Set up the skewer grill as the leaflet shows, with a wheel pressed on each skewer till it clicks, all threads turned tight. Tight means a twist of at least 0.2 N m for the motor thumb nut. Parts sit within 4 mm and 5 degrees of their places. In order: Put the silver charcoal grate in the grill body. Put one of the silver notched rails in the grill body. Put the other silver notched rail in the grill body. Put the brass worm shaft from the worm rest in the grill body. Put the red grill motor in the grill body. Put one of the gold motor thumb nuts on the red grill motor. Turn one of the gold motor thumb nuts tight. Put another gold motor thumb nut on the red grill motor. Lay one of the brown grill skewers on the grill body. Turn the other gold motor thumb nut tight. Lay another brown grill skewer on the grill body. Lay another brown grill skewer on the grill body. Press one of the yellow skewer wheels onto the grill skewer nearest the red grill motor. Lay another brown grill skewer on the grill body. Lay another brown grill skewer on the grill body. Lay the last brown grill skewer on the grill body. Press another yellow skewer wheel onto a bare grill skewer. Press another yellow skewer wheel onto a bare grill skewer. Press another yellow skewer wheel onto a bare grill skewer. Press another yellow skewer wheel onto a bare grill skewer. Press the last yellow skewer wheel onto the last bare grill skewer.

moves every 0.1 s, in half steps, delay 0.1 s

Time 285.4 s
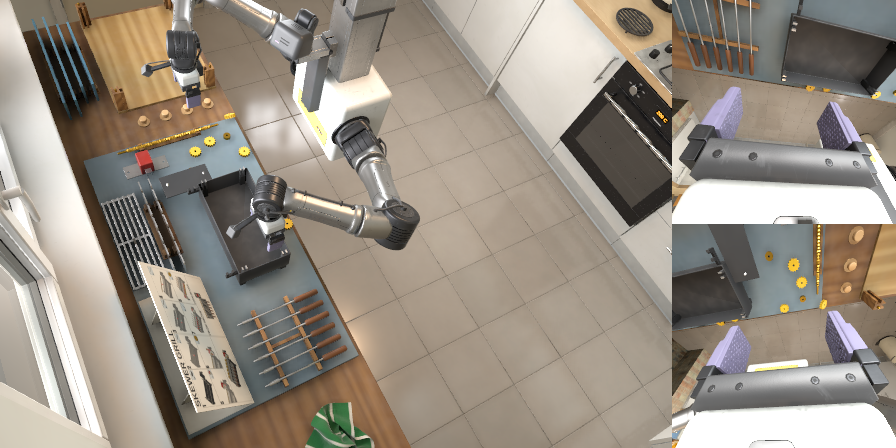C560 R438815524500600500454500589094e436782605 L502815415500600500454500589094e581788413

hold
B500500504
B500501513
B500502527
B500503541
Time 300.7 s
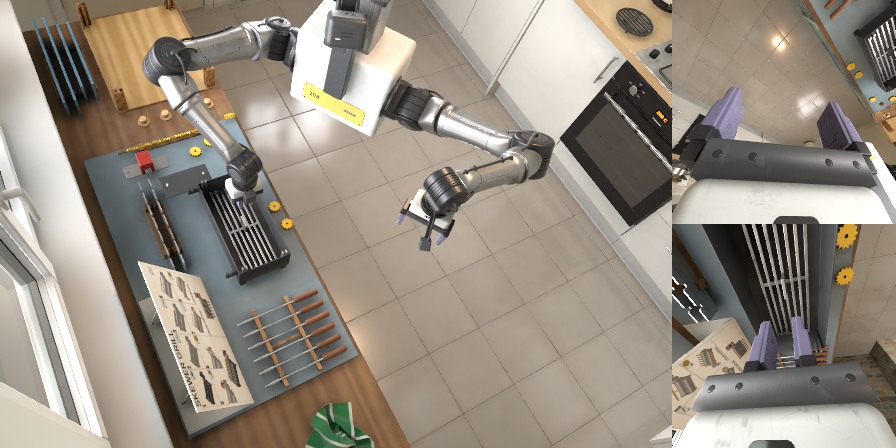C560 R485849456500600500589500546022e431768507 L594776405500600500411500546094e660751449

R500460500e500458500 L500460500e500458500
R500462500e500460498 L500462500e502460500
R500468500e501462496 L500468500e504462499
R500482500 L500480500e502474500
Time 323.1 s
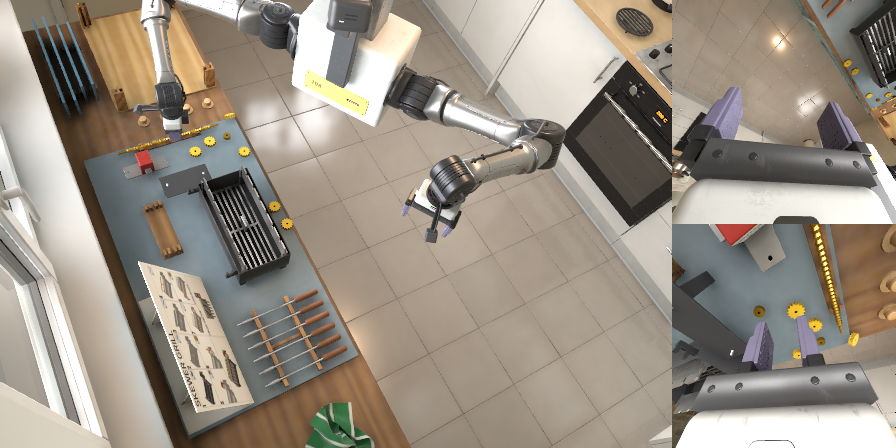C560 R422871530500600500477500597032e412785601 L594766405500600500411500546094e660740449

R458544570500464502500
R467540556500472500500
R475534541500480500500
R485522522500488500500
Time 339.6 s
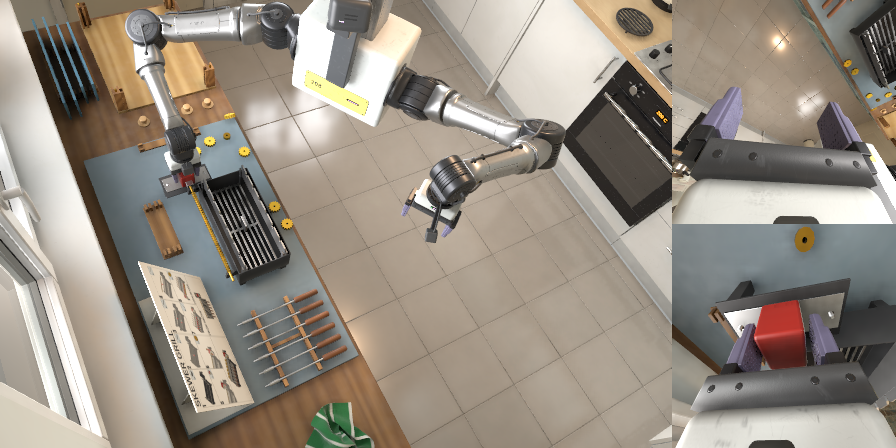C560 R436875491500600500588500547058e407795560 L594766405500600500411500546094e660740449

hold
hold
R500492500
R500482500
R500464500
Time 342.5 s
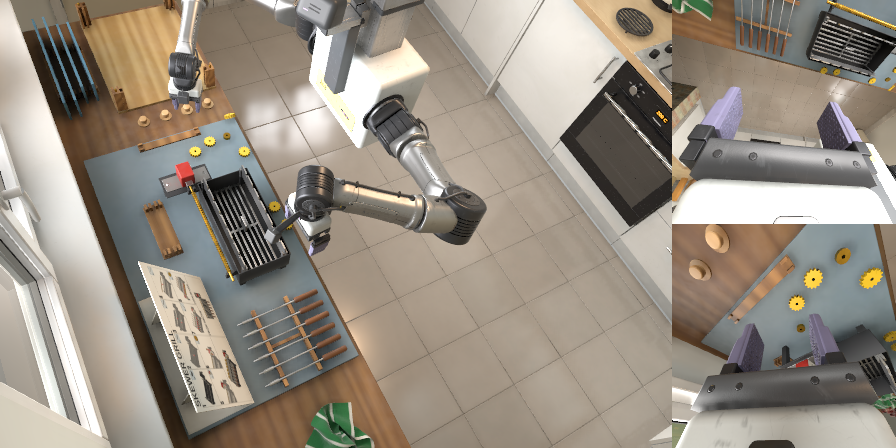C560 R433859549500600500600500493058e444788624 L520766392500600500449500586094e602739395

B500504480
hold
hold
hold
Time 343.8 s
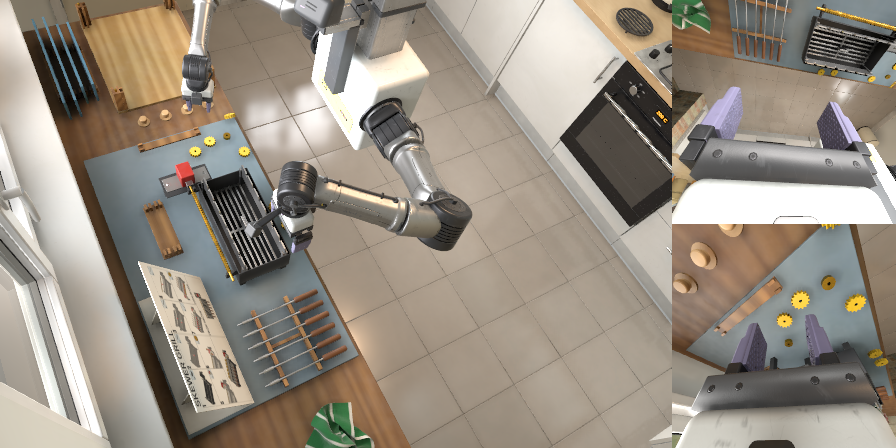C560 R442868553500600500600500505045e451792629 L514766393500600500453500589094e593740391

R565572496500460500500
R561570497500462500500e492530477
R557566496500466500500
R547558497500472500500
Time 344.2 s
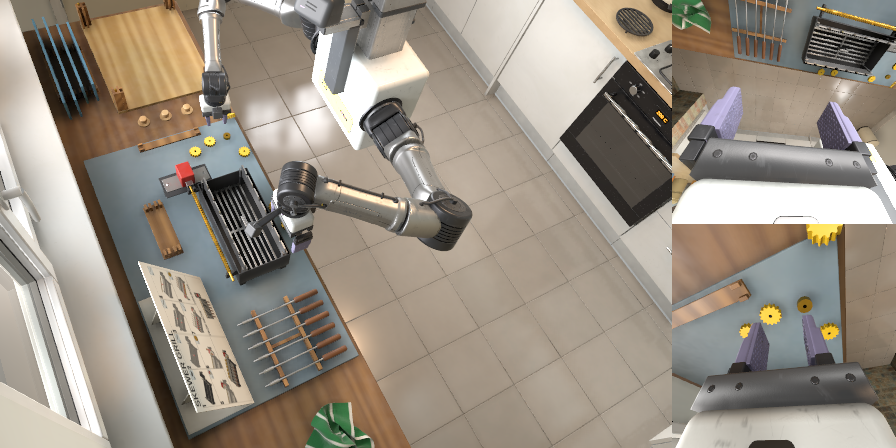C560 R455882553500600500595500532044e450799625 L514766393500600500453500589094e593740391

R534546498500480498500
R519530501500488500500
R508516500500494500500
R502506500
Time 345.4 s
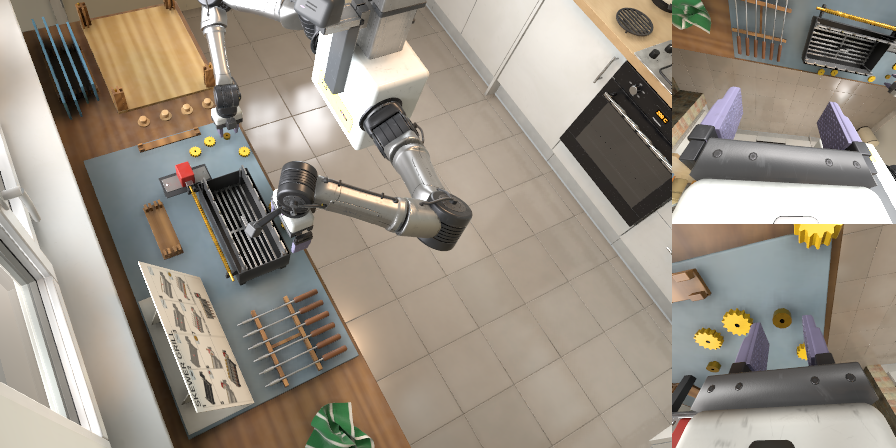C560 R463893552500600500588500547044e449805621 L514766393500600500453500589094e593740391

R498524499
R498528499
R498530499
R500528500498500500460
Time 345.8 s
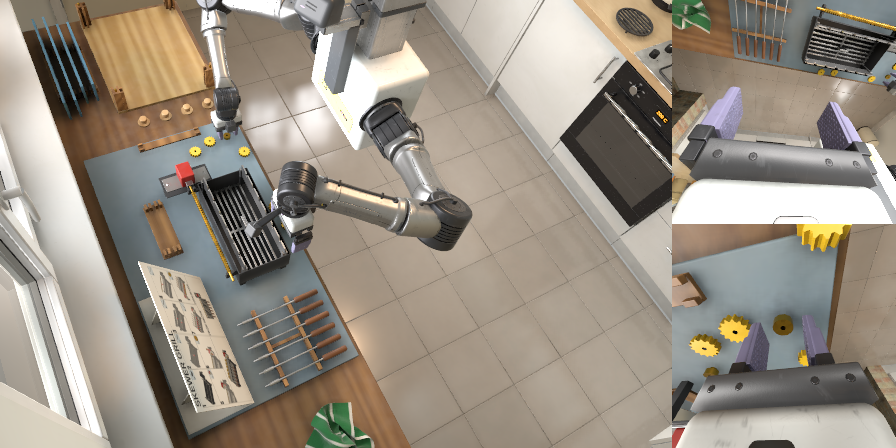C560 R463897552500600501588500547044e449808619 L514766393500600500453500589094e593740391

R500522500500500500460
R500512500500500500460
R498504500500500500460
hold
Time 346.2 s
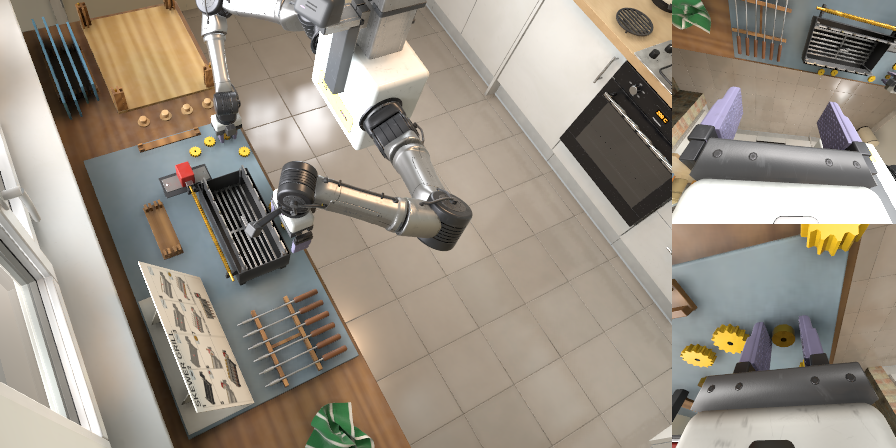C560 R463902552500600500588500547032e449810618 L514766393500600500453500589094e593740391

hold
R500500500
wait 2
R499492496500498500500
R498482490500496500500
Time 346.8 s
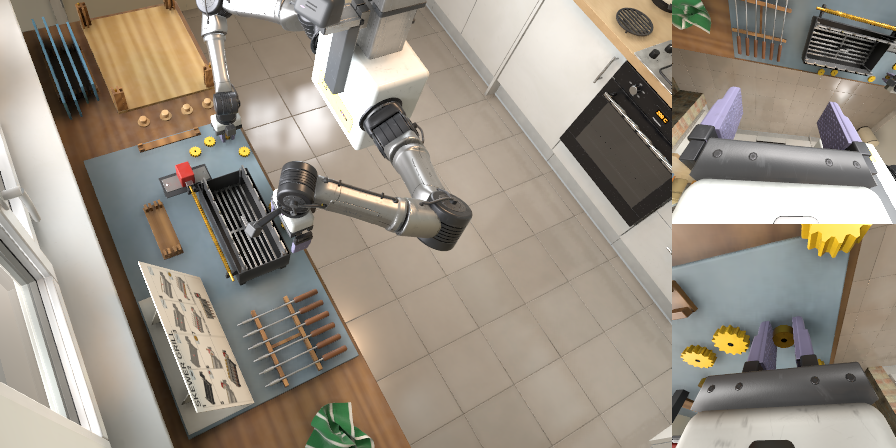C560 R462902552500600500588500547023e449810618 L514766393500600500453500589094e593740391

R494470475500488500500
R490462459500480500500
R485458440500472500500e471478451
R483456426500466500500
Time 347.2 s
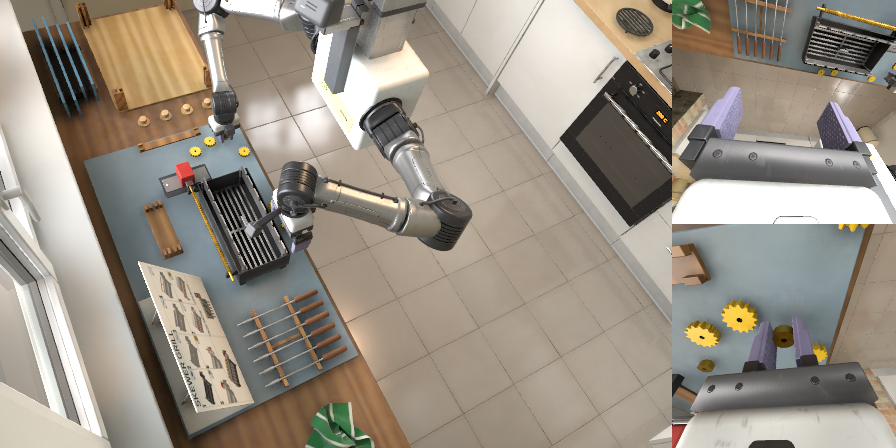C560 R461896546500600500583500556023e447808616 L514766393500600500453500589094e593740391

R480456419500462500500
R482458418500460500500
R479458417500460500500
R479458417500460500500
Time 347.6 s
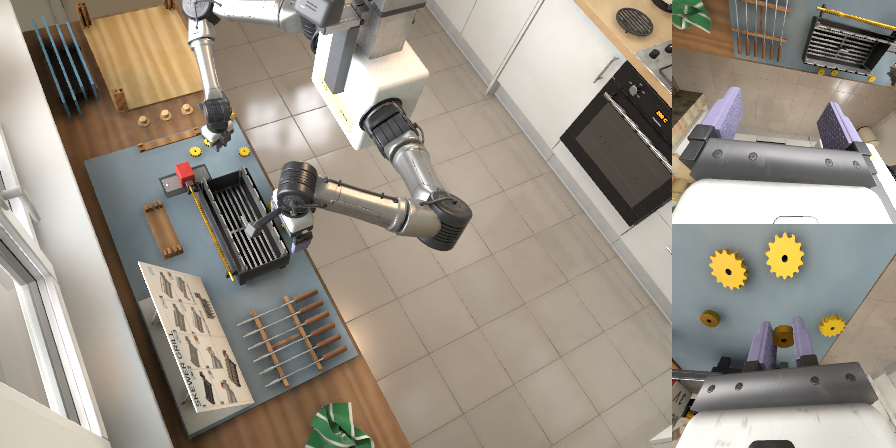C560 R457887530500600500565500576023e441804602 L514766393500600500453500589094e593739391

R479460417500462500500
R480460419500462500500
R480460419500460500500
R481462422500462500500
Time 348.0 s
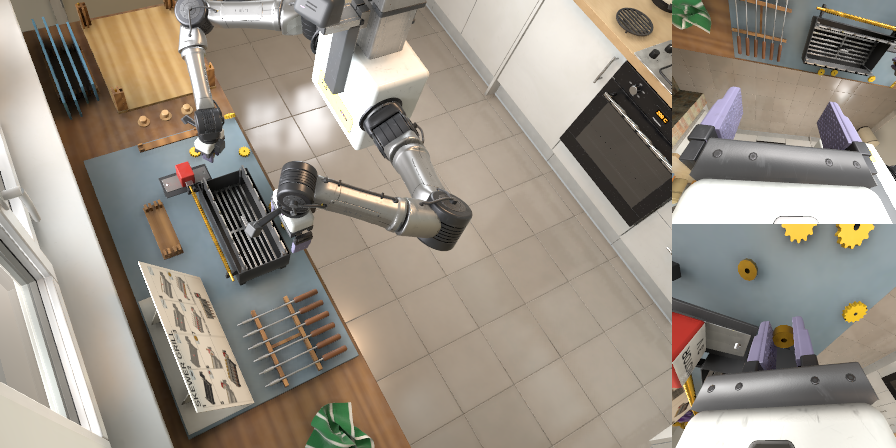C560 R453878512500600501541499591023e437799587 L514766393500600500453500589094e593739391

R483470432500468500500e495476439
R487478448498474500500
R492488467498484500500
R496496483500492500500
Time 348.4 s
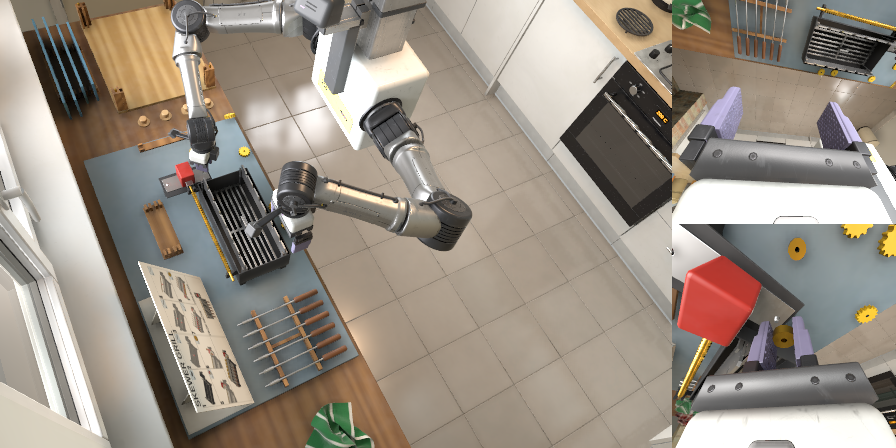C560 R449873499500600500520500598023e436794573 L514766393500600500453500589094e593740391

hold
hold
hold
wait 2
R500512500500484500500
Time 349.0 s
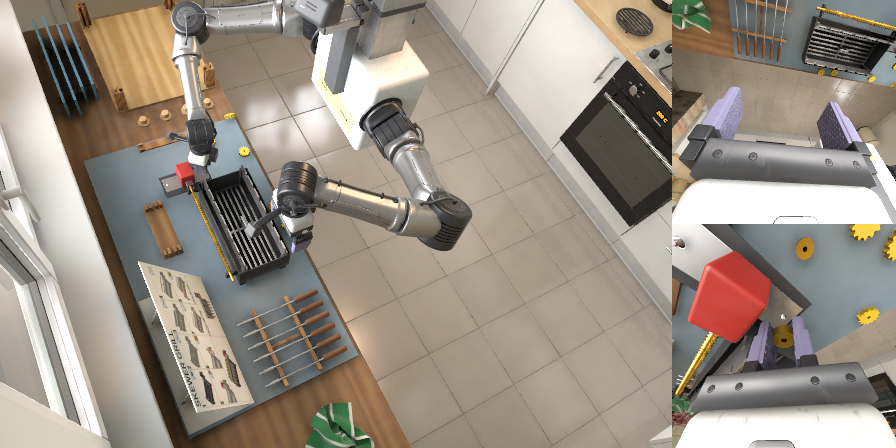C560 R449873498500600500518500598023e436795572 L514766393500600500453500589094e593740391

R498522500500468500500
R498526500500460500500
R500520498500462500500
R500516500500462500500
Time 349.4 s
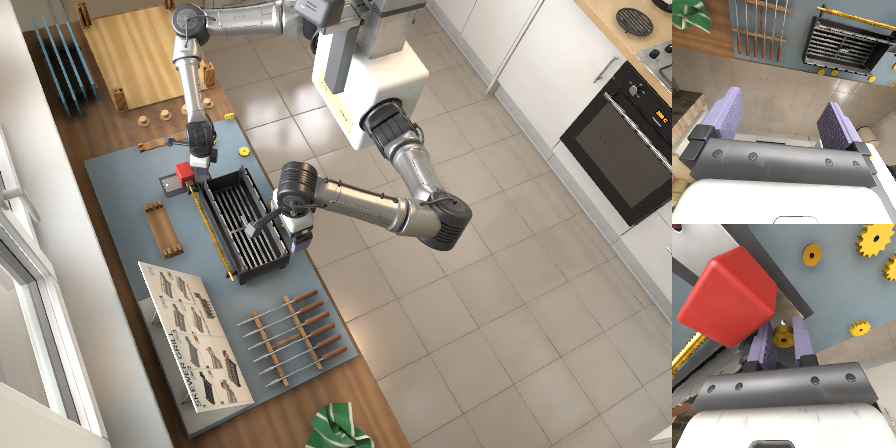C560 R449876498500600500501500600023e437796571 L514766393500600500453500589094e593740391

R500512500500464500500
R500510500500476500500
R500508500500494500500
R499506502500520500500
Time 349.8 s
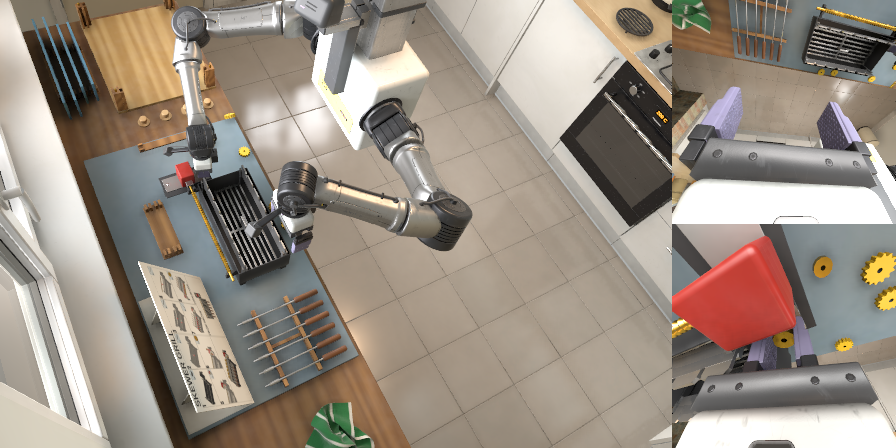C560 R449879498500600500477500597023e437797570 L514766393500600500453500589094e593740391

R499506502500546500500
R499506502500578500500
R499506502500600500500e503516503
R499506502500612500500
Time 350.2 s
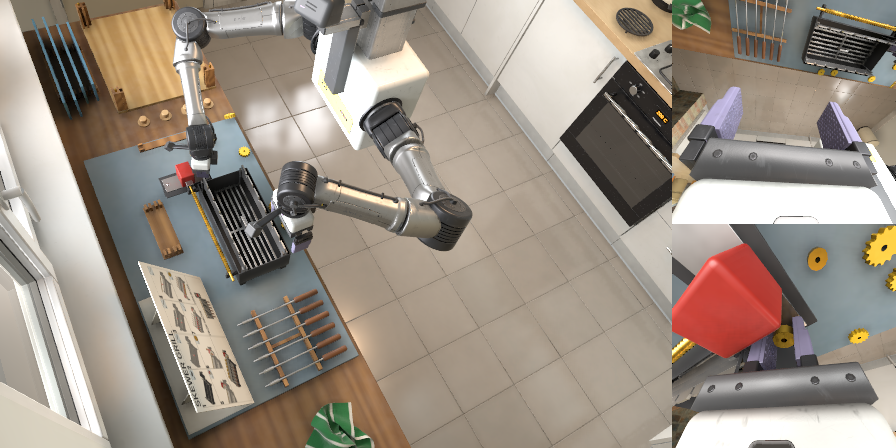C560 R449879498500600500506500600023e437798571 L514766393500600500453500589094e593740391

R499506502500616500500
R499504502500616500500
R498504500500616500500
R498504500500614500500e504518507
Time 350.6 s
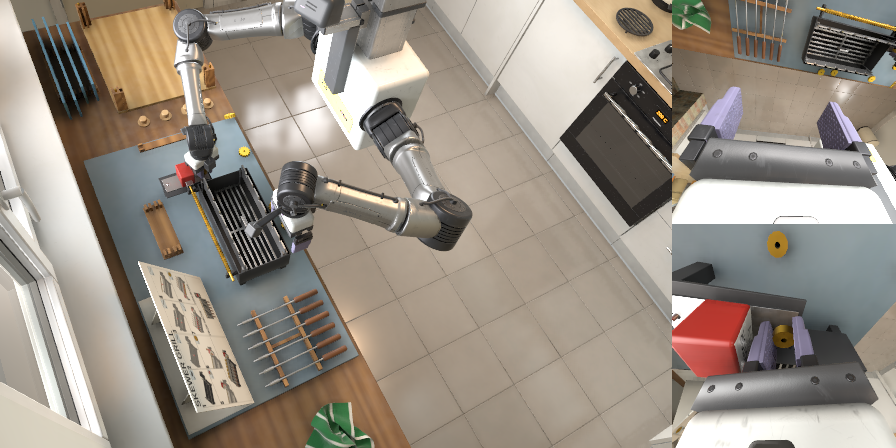C560 R449879498500600500575500566023e438802573 L514766393500600500453500589094e593740391

R498504500500614500500
R498504500500616502500
R498504500500616502500
R498504500500616500500
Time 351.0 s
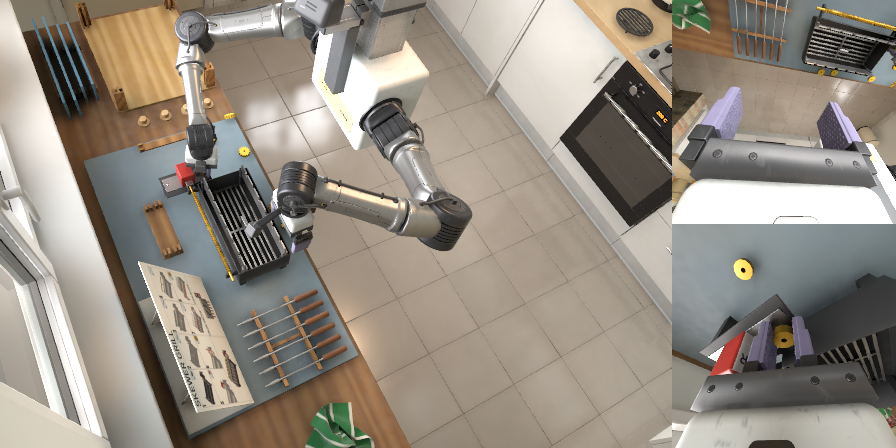C560 R449879498500600500600500493023e439806574 L514766393500600500453500589094e593740391

R498504500500614500500e506520507
R498504500500614500500
R498504500500614500500
R498504500500616500500
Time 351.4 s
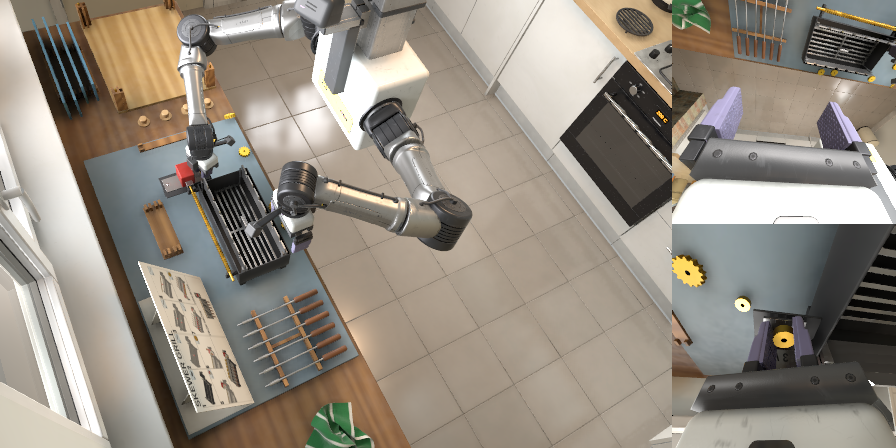C560 R449879498500600500565500424023e440810576 L514766393500600500453500589094e593740391

R498504500500616500500
R498504500500616500500
R498504500500614500500e509522504
R499504502500614500500
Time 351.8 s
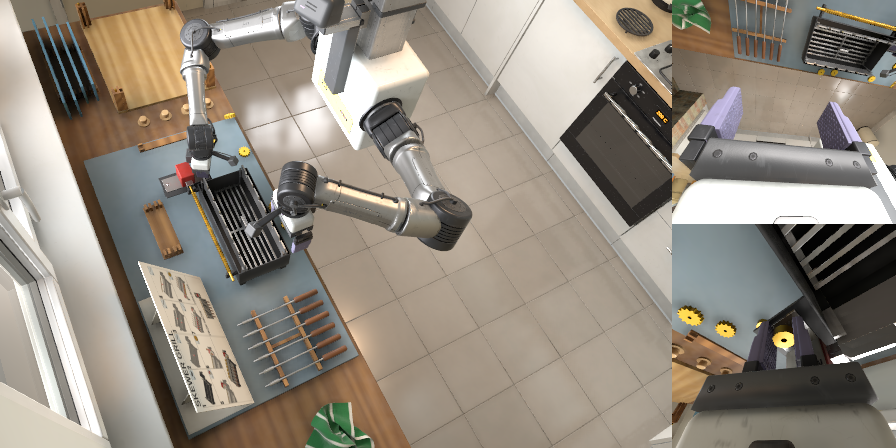C560 R449879498500600500490500400023e442816578 L514766393500600500453500589094e593740391

R499504502502614500510
R499504502502602500508
R499504502500582500500
R499504502500550500500
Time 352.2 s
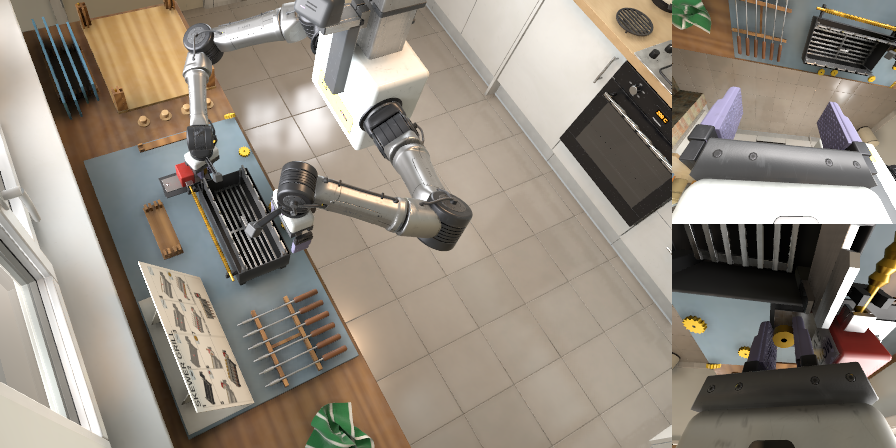C560 R449879498500600500424500435023e444820578 L514766393500600500453500589094e593740391

hold
hold
hold
R500500500
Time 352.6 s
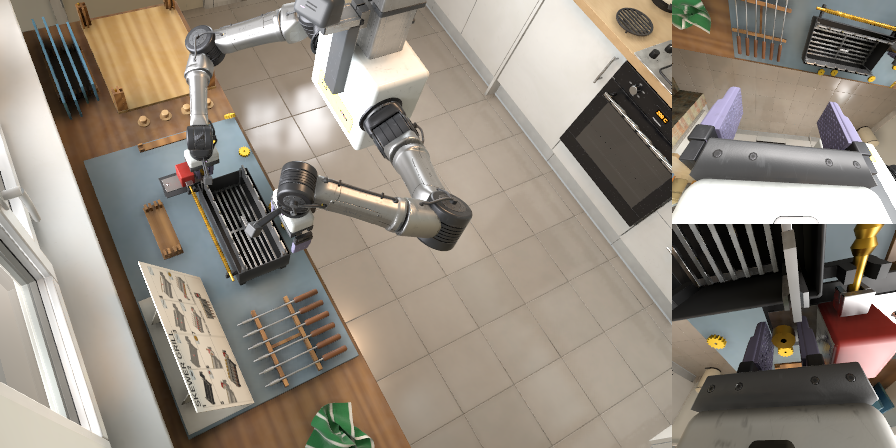C560 R449880498500600500412500453031e445822579 L514766393500600500453500589094e593740391

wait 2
R500500500500470500500
R500500500500438500500e491480496
R500500500500410500500
R498500500500394500500
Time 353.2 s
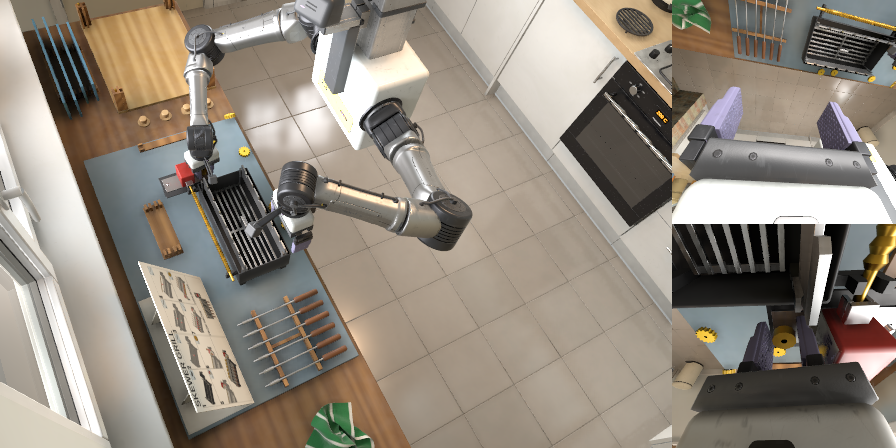C560 R449880498500600500424500436031e444820579 L514766393500600500453500589094e593739391

R500500500500384500500
R500500500500382500500
R500498500500382500500e487470491
R500500500500382500500
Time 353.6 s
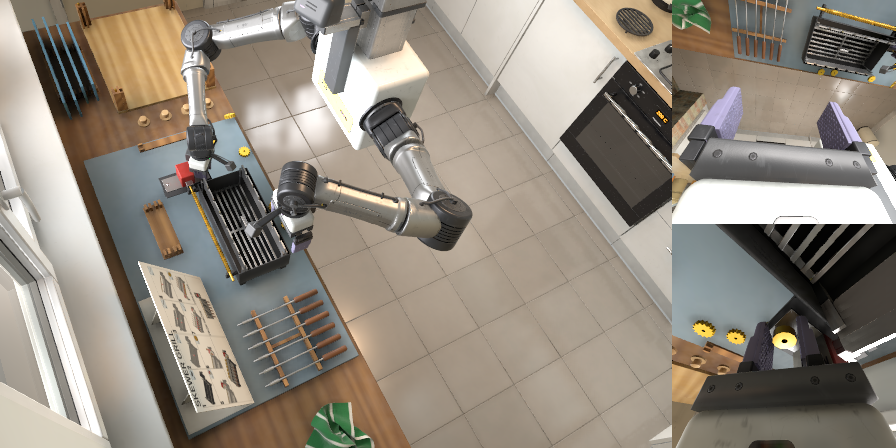C560 R449880498500600500492500400031e442815577 L514766393500600500453500589094e593739391

R500500500500384500500
R500500500500384498500
R500500500500382498500
R500500500500382500500e493476489
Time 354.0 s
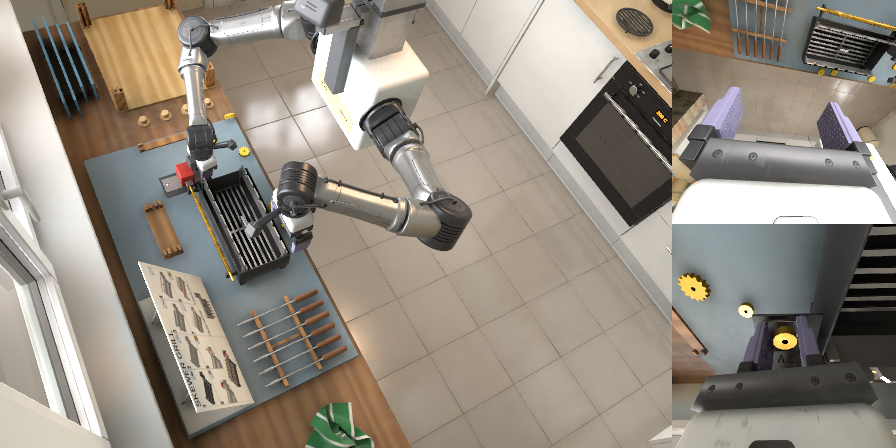C560 R449880498500600500568500427031e440810576 L514766393500600500453500589094e593740391

R500500500500382500500
R500498500500382500500
R500500500500384500500
R502500500500382500500e495476487
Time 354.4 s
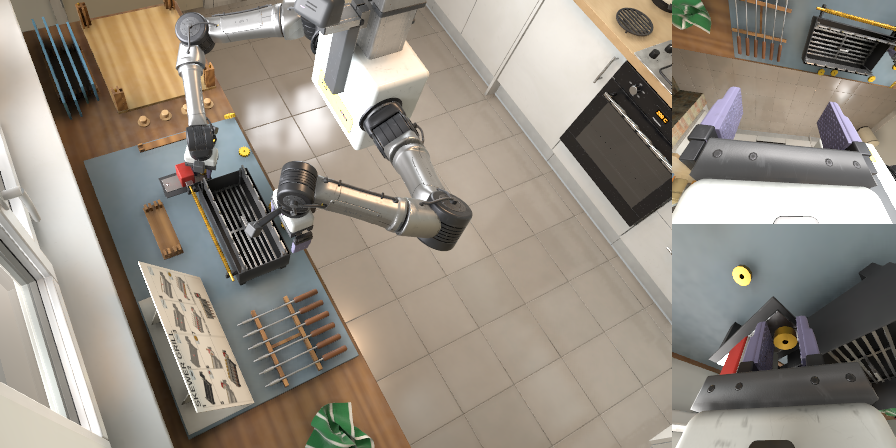C560 R449880498500600500600500502031e439806574 L514766393500600500453500589094e593740391

R500500500500382500500
R498498499500382500500
R500500500500384500500
R500500500500384500500
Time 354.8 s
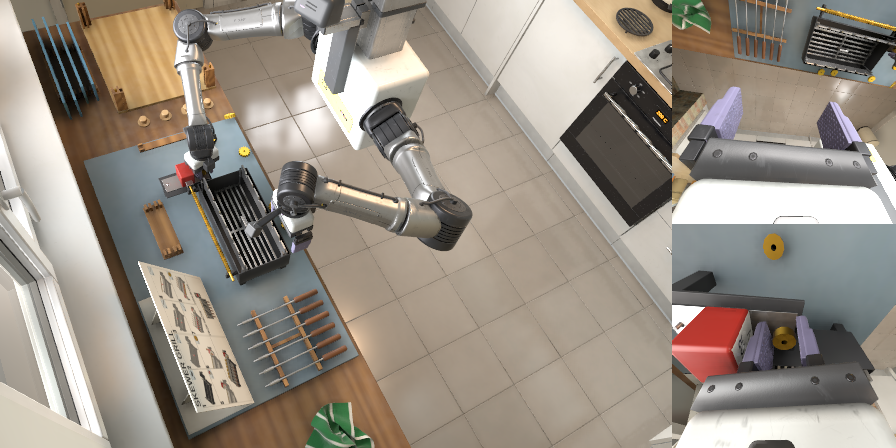C560 R449879498500600500557500582031e437800572 L514766393500600500453500589094e593739391

R500500500500382498500
R500500500502382500500e497478486
R500500500502382500500
R500498500500382500500
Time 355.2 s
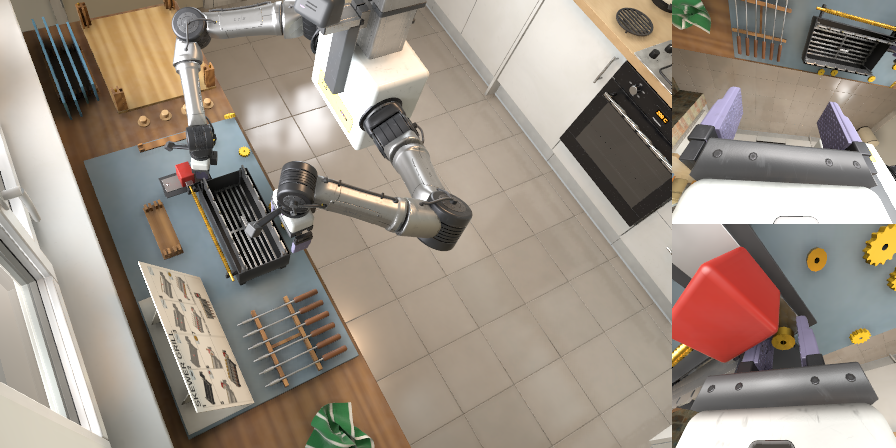C560 R449880498500600500488500599031e437797570 L514766393500600500453500589094e593740391

R500500500500384500500
R500500500500382500500
R500500500500382500500
R500500500500388500487e499480488
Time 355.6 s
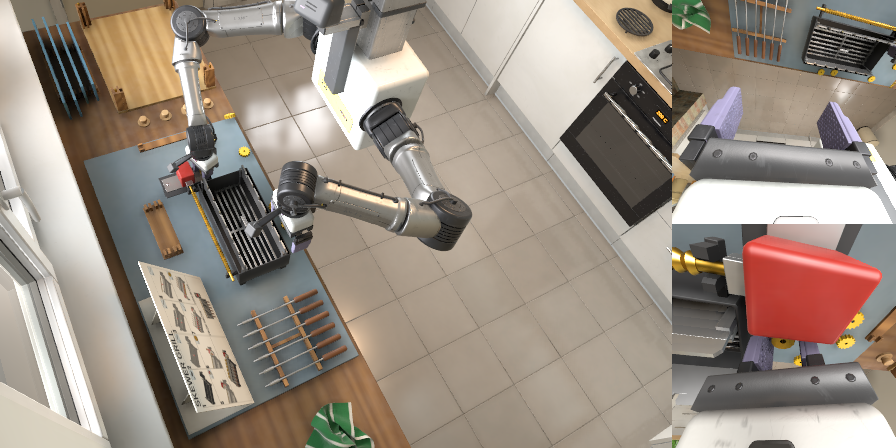C560 R449880498500600500419500558031e437794569 L514766393500600500453500589094e593740391

R500500500500412500500
R500500498500444500500
R500500500502488500500
R498500500502528500500
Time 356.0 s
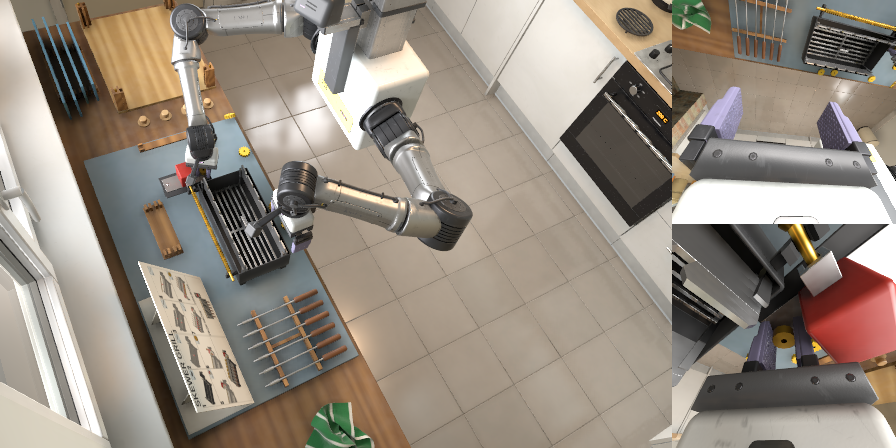C560 R449879498500600500400500499024e436791567 L514766393500600500453500589094e593739391

R498500500500570500500
R498500500500600500493
R498500500500616500504
R498500500500618500500
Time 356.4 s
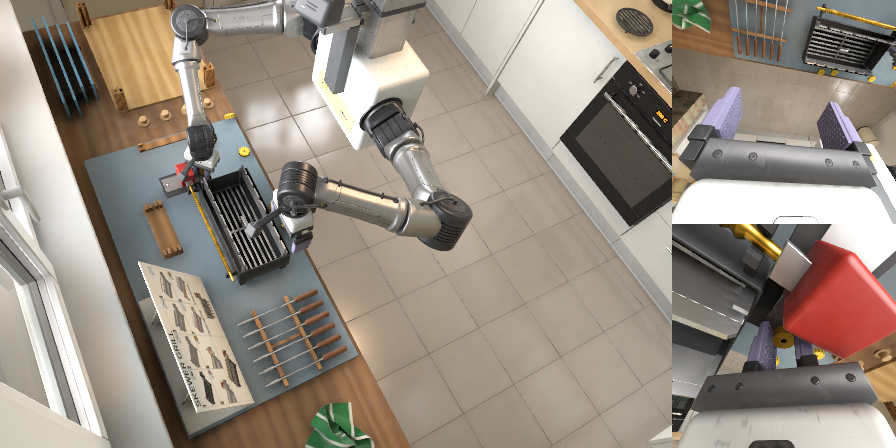C560 R449879498500600501408500539023e437793568 L514766393500600500453500589094e593739391

R498500500500616500500e500512510
R498500500500616500500
R498500500500618500500
R498500500500618502500
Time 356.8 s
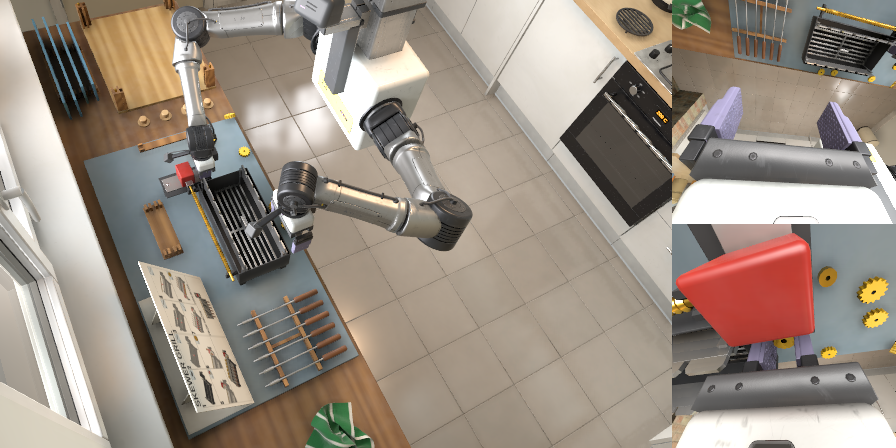C560 R449879498500600500467500594023e437796570 L514766393500600500453500589094e593740391

R498500500500618502500
R498500500500618500500
R499500502500618500500e502514510
R499500502500618502500
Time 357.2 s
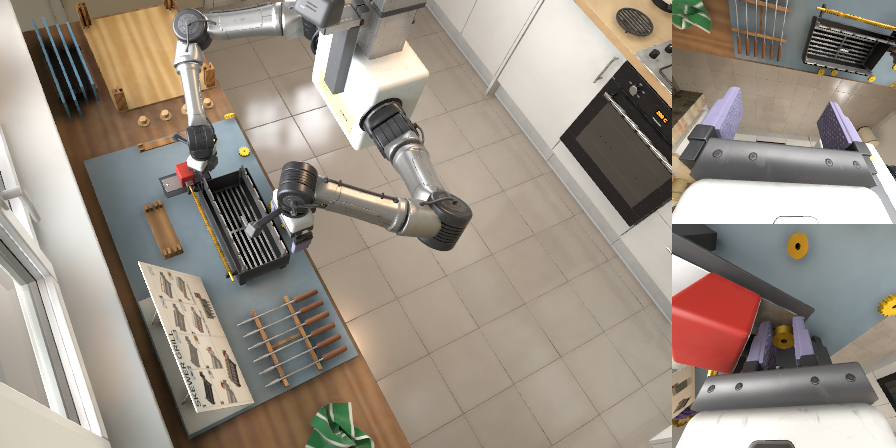C560 R449879498500600500548500588023e437801572 L514766393500600500453500589094e593740391

R499500502500618502500
R499500502500618500500
R499500502500618500500
R499500502500618500500e504516507
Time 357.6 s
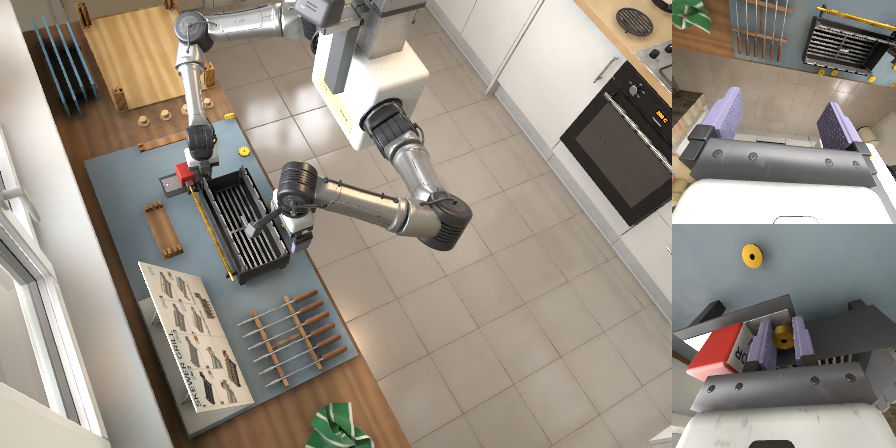C560 R449880498500600500597500523023e438804574 L514766393500600500453500589094e593740391

R499500502500618500500
R499500502502618500500
R499500502502616500500
R499500502500618502500
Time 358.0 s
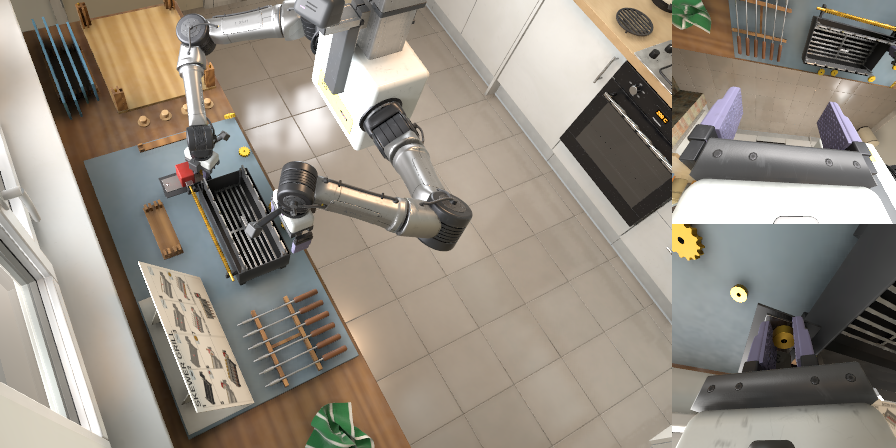C560 R449880498500600500582500443023e439808575 L514766393500600500453500589094e593740391

R499500502500618502500
R499500502500618500500
R499500502500618500500e507520504
R499500502502618500500
